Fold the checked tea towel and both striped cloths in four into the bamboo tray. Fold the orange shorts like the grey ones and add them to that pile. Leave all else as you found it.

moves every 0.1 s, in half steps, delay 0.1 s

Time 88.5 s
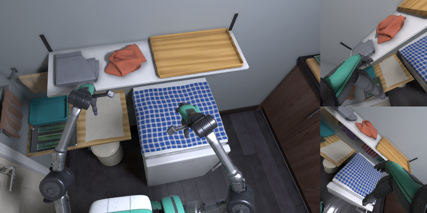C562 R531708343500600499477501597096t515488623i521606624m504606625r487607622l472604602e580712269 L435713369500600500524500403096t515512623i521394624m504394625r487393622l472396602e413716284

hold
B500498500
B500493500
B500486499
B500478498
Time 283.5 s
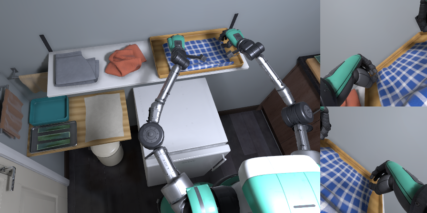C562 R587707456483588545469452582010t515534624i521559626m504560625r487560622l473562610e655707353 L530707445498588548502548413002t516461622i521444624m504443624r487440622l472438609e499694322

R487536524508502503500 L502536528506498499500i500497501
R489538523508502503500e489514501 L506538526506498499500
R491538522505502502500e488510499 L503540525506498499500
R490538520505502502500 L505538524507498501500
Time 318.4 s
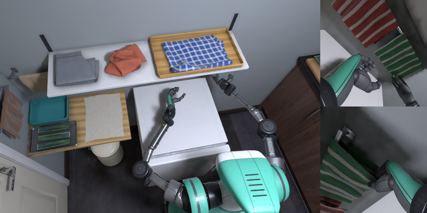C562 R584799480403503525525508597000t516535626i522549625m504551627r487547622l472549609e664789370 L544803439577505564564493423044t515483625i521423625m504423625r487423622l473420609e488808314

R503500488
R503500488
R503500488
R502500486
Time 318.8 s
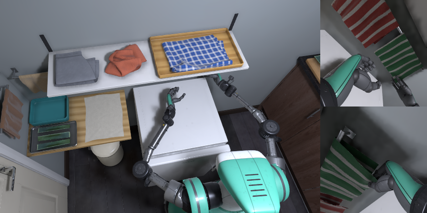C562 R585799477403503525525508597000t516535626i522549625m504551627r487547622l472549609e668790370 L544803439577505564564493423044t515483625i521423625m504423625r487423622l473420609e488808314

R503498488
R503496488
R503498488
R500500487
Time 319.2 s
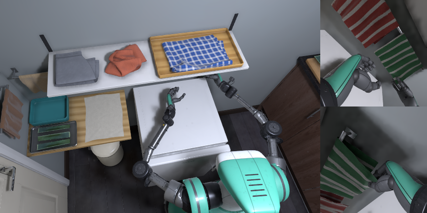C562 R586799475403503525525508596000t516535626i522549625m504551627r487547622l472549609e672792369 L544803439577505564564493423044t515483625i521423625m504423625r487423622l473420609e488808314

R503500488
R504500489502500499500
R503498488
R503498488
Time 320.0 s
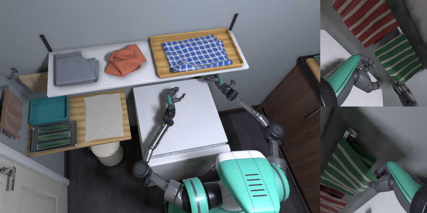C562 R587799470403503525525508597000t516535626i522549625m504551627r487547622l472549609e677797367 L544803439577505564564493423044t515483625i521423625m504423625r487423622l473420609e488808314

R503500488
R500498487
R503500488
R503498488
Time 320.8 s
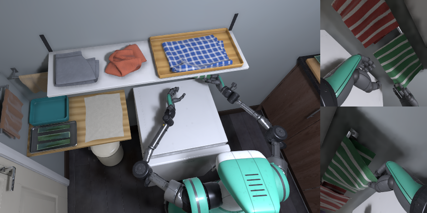C562 R588799465403503525525508597000t516535626i522549625m504551627r487547622l472549609e682800365 L544803439577505564564493423044t515483625i521423625m504423625r487423622l473420609e488808314

R502498490
hold
hold
hold
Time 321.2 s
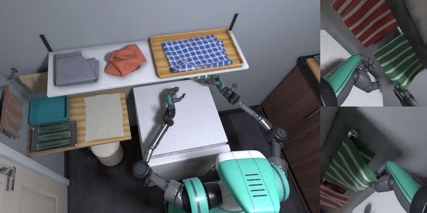C562 R588799464403503525525508597000t516535626i522549625m504551627r487547622l472549609e683801365 L544803439577505564564493423044t515483625i521423625m504423625r487423622l473420609e488808314

L499498503t500497500i500502500m500503500r500503500l500504500
L495498507t500496500i500505500m500504500r500504500l500505500
L490496511i500501500m500501500r500504500e505504506
L487498515t500486497i500506499m500503499
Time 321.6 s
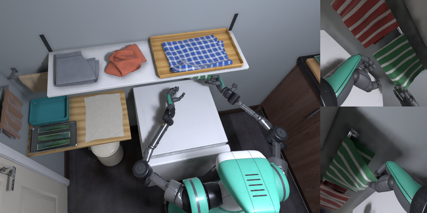C562 R588799464403503525525508597000t516535626i522549625m504551627r487547622l472549609e683801365 L543803441577505564564493423038t515479625i521426625m504426625r487426622l473425609e489808315

L485498520t500497499i500501500m500501500
L484496523t500491498i500506499m500504499
L484496526t500507502i500499501m500500501
L484496526500498500500t500506501
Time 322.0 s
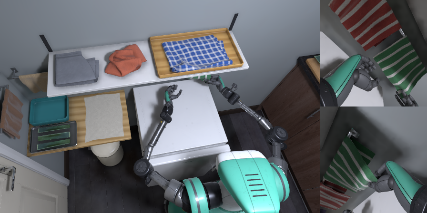C562 R588799464403503525525508597000t516535626i522549625m504551627r487547622l472549609e683801365 L541803445577505564564493423027t515472623i521430625m504429625r487427622l473425609e490807317

L484496526
L485498525
L486496527
L489496528500498500500
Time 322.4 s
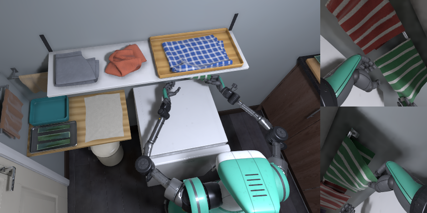C562 R588799464403503525525508597000t516535626i522549625m504551627r487547622l472549609e683801365 L537802450576505564564493424036t515478624i521428626m504428626r487427622l473425609e492805320

L489498528
L489498528
L489496528
L492496529
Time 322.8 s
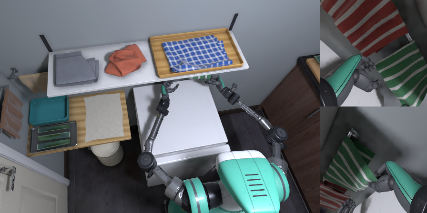C562 R588799464403503525525508597000t516535626i522549625m504551627r487547622l472549609e683801365 L535802457576504565565493424036t515479624i521428626m504428626r487427622l473425609e494802325

L493498532
L493498537
L491498537
L491498536
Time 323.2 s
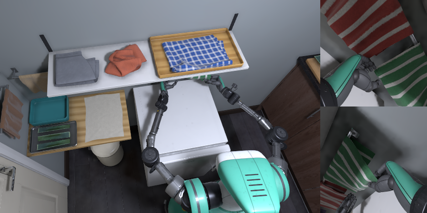C562 R588799464403503525525508597000t516535626i522549625m504551627r487547622l472549609e683801365 L533802465576504565565493424036t515479624i521428626m504428626r487427622l473425609e501796332

L492498530
L495496522
L502496514
L512498507
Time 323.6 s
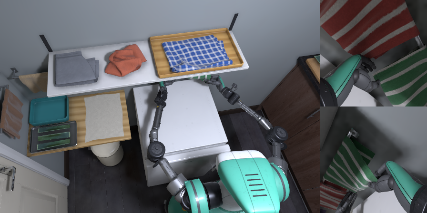C562 R588799464403503525525508597000t516535626i522549625m504551627r487547622l472549609e683801365 L532801470576504565565493424036t515479624i521428626m504428626r487427622l473425609e506792336

L524498504
L530498503
L530498503
L523498502
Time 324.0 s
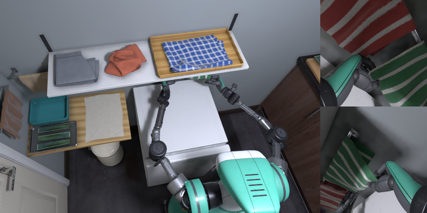C562 R588799464403503525525508597000t516535626i522549625m504551627r487547622l472549609e683801365 L537801471576505565565493424036t515479624i521428626m504428626r487427622l473425609e508793338

L518498500
L513500498
hold
hold
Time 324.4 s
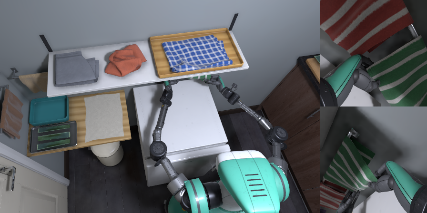C562 R588799464403503525525508597000t516535626i522549625m504551627r487547622l472549609e683801365 L540801471576505565565493424036t515479624i521428626m504428626r487427622l473425609e509795338

L500498500
hold
hold
hold
hold
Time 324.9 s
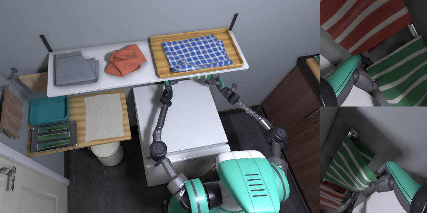C562 R588799464403503525525508597000t516535626i522549625m504551627r487547622l472549609e683801365 L540801471576505565565493424036t515479624i521428626m504428626r487427622l473425609e509795338

hold
hold
hold
hold
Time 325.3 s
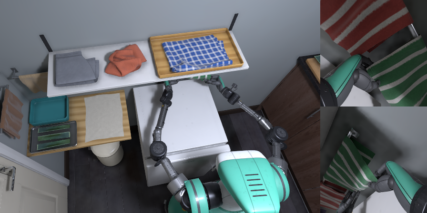C562 R588799464403503525525508597000t516535626i522549625m504551627r487547622l472549609e683801365 L540801471576505565565493424036t515479624i521428626m504428626r487427622l473425609e509795338

hold
hold
Lt500499501i500503500m500502500r500502500l500502500
Lt500495501i500506500m500506500r500505500l500505500
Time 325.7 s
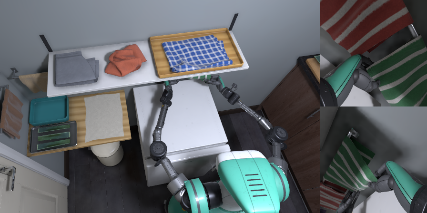C562 R588799464403503525525508597000t516535626i522549625m504551627r487547622l472549609e683801365 L540801471576505565565493424036t515479624i521428626m504428626r487427622l473425609e509795338

Lt500495500i500506500r500505500l500505500
Lt500494500i500506500m500506500r500505500l500505500
Lt500494500i500506500m500506500r500505500l500505500
Li500506500m500506500r500505500l500505500
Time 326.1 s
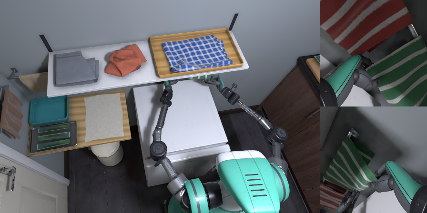C562 R588799464403503525525508597000t516535626i522549625m504551627r487547622l472549609e683801365 L540801471576505565565493424025t515474625i521434626m504434626r487433622l473431609e509795338

Lt500495500i500506500m500506500r500505500l500505500
Lt500494500i500507500m500506500r500505500l500505500
Lt500494500i500507500m500506500r500505500l500505500
Lt500494499i500507499m500506499r500505500l500505500
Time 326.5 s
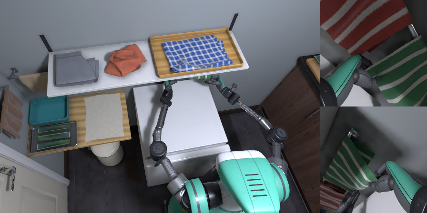C562 R588799464403503525525508597000t516535626i522549625m504551627r487547622l472549609e683801365 L540801471576505565565493424011t515467625i521442626m504441626r487439622l472437609e509795338

Lt499494499i500507499m500506499r500505500l500505500
Lt499495500i500506499m500506500r500505500l500505500
Li500505499r500505500l500505500
Lt500494500m500505500r500505500l500505500
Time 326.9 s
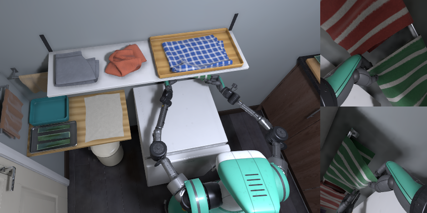C562 R588799464403503525525508597000t516535626i522549625m504551627r487547622l472549609e683801365 L540801471576505565565493424000t515462625i521448626m504449625r487445622l472443609e509795338

Lt500492499i500505498r500505500l500505500
Lt501494499i500503499m500501499r500505500l500505500
Lt501490497i499506498m500503498
Lt502486495i499509497m500505498
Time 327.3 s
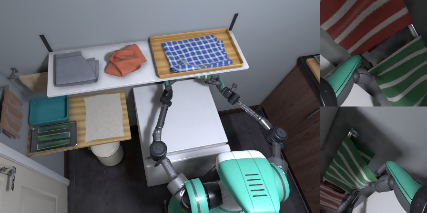C562 R588799464403503525525508597000t516535626i522549625m504551627r487547622l472549609e683801365 L540801471576505565565493424000t514461626i522448626m504451626r487451622l472449609e509795338

Lt502485495
Lm501504498
Li498509497m501504498
hold
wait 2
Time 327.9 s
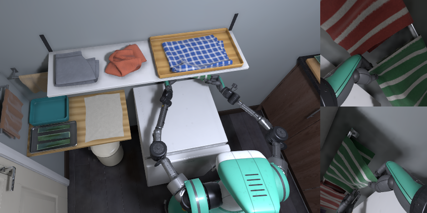C562 R588799464403503525525508597000t516535626i522549625m504551627r487547622l472549609e683801365 L540801471576505565565493424000t514461626i521449626m504452626r487453622l472451609e509795338

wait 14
R502498495499500498500 L501498493
R503496492496502497500 L501498488
R503492488496504497500e512488497 L499498480
R505490487495504498500 L499498476499502498500
R505488482495502498500 L502494468499504498500
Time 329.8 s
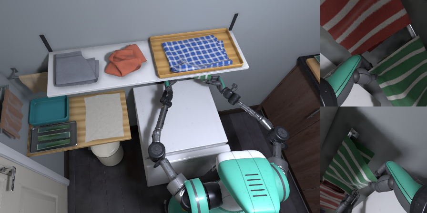C562 R588799462404505526526509596000t516535626i522549625m504551627r487547622l472549609e685800364 L540801469576505565565493425000t514461626i521449626m504452626r487453622l472451609e506796336

R506488480495502498500 L502494463497504499500
R506488480 L501492462
R505484478496500500500 L501490462497502499500
R505486478 L503492461497504499500e469492473
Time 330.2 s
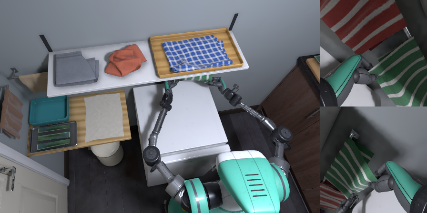C562 R589796459404507527528512595000t516535626i522549625m504551627r487547622l472549609e688798363 L541800462577505563564491423000t514461626i521449626m504452626r487453622l472451609e500798331

R505484478496500500500 L504490462e472488474
R505486478495500498500 L503490465499504498500
R506486480 L503488465497504499500
R503484479497498499500 L503488465496502500500
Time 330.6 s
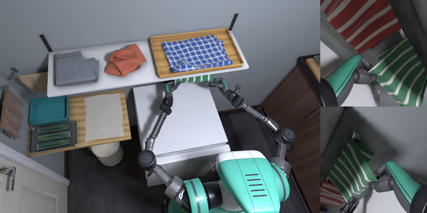C562 R590793454404508527528515595000t516535626i522549625m504551627r487547622l472549609e692795361 L541798454578505562562489422000t514461626i521449626m504452626r487453622l472451609e494797325

R503484479496498500500 L504486467496500500500
R505482478496500500500 L504486467495500498500
R505484478495500498500 L504482467493502499500
R503484479 L504480467493502499500
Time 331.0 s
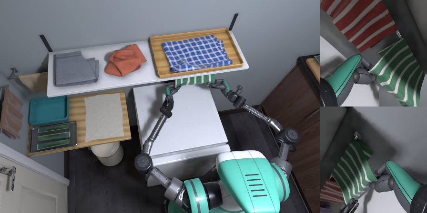C562 R591790450404510527528518594000t516535626i522549625m504551627r487547622l472549609e695793360 L542796447579507561562486422000t514461626i521449626m504452626r487453622l472451609e489794320

R503484479496500500500 L505478469493500499500
R503482479496500500500e511482495 L505480469493500499500
R503482479495500498500 L505476469
R503482479 L503476470495500498500
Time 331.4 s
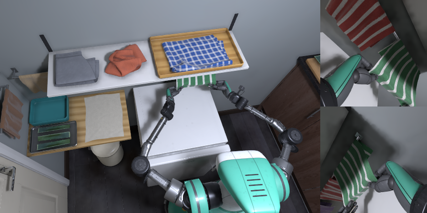C562 R592787445404511526528521594000t516535626i522549625m504551627r487547622l472549609e697790359 L543791440579509561561482423000t514461626i521449626m504452626r487453622l472451609e486790316

R502480477497500499500 L503472470493500499500e490472478
R503480479496500500500 L505472469493502499500
R500480478496498500500 L506468471496502500500
R500484478495498498500 L507472472493500499500
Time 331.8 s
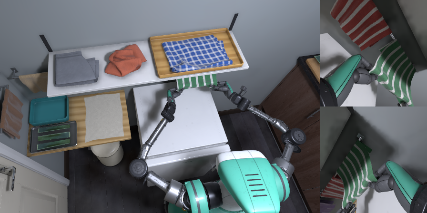C562 R592783441404512526529523593000t516535626i522549625m504551627r487547622l472549609e699787357 L544786434579511560561478424000t514461626i521449626m504452626r487453622l472451609e484785311

R499480480495500498500 L503470474493500499500
R500480482 L504472476
R499484485497500499500 L504476480496500500500
R501488488 L504482485
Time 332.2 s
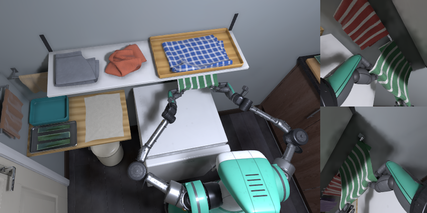C562 R592779437404514526529526592000t516535626i522549625m504550627r487547622l472549609e700785356 L545780428579513560561474425000t514461626i521449626m504452626r487453622l472451609e482782308

R501492493 L502486490
R500496496 L502492495
hold
hold
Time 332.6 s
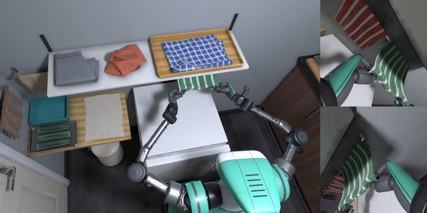C562 R592778435404515525529527592000t516535626i522549625m504550627r487547622l472549609e701784356 L545777426579514560561473425000t514461626i521449626m504452626r487453622l472451609e482781307

hold
hold
hold
hold
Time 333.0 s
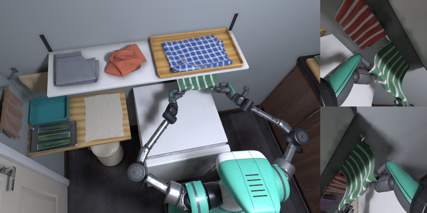C562 R592778435404514525528527592000t516535626i522549625m504550627r487547622l472549609e701784356 L545777426579514560561473425000t514461626i521449626m504452626r487453622l472451609e482781307

hold
hold
hold
hold
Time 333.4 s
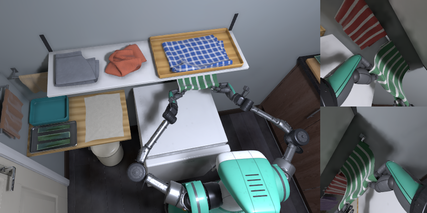C562 R592778435404514525528527592000t516535626i522549625m504550627r487547622l472549609e701784356 L545777426579514560561473425000t514461626i521449626m504452626r487453622l472451609e482781307

hold
hold
hold
hold
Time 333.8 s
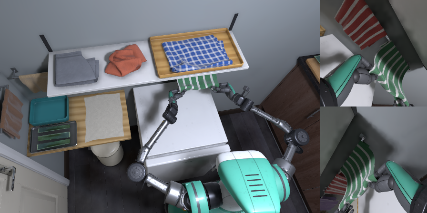C562 R592778435404514525528527592000t516535626i522549625m504550627r487547622l472549609e701784356 L545777426579514560561473425000t514461626i521449626m504452626r487453622l472451609e482781307

hold
hold
hold
hold
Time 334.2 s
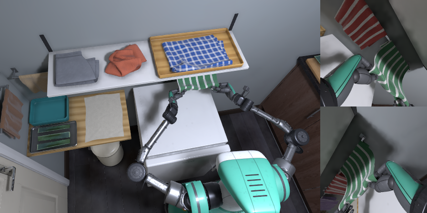C562 R592778435404514525528527592000t516535626i522549625m504550627r487547622l472549609e701784356 L545777426579514560561473425000t514461626i521449626m504452626r487453622l472451609e482781307

hold
hold
hold
hold
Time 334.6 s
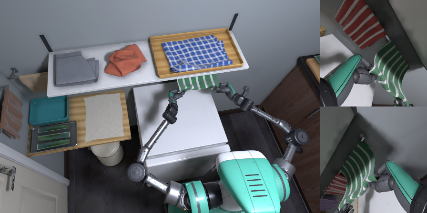C562 R592778435404514525528527592000t516535626i522549625m504550627r487547622l472549609e701784356 L545777426579514560561473425000t514461626i521449626m504452626r487453622l472451609e482781307

hold
hold
hold
hold
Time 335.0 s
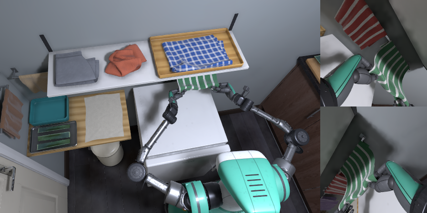C562 R592778435404514525528527592000t516535626i522549625m504550627r487547622l472549609e701784356 L545777426579514560561473425000t514461626i521449626m504452626r487453622l472451609e482781307

hold
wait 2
R499492498 L499494498
R500478496e493518503 L501478497e502510504
R502458495e484528503 L502458495e507518505
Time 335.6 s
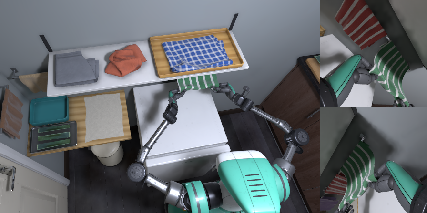C562 R592777435404514525528527592000t516535626i522549625m504550627r487547622l472549609e700786356 L545777426579514560561473425000t514461626i521449626m504452626r487453622l472451609e482782307

R503446496e478522500 L502446495e512512507
R501442497503500501500e474506497 L500444496502500499500e516502506
R501452497e475500494 L499452498e518496505
R500458500e476494492 L498458501e517490503
